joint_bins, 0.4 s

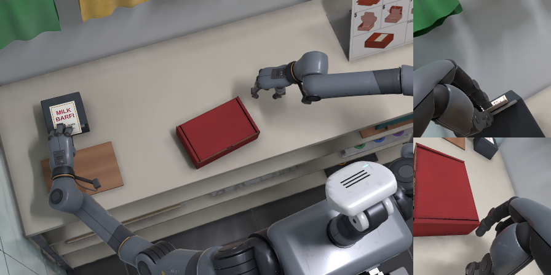R joints 65 71 -90 113 75 -26 4, 544 -146 116, 0 0 -100, 55 83 0, 25, tips 17 17 124, 26 75 124, 6 44 75, -13 40 67. L joints 18 30 5 41 -37 42 64, 677 444 88, 71 -27 -65, -66 9 -75, 0, tips 17 -37 123, 24 -53 125, 6 -54 124, -13 -40 65. Torso joints 780. Base. Camera -21 435 1779, 29 -20 -94, -42 -91 6

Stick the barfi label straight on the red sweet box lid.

128 129 128 129 127 128 128 67 128 128 128 128 128 128 128 128 128 128 128 128 121 132 127 145 125 120 139 0 128 127 128 128 129 128 128 128 128 128 128 126 128 128 128 128
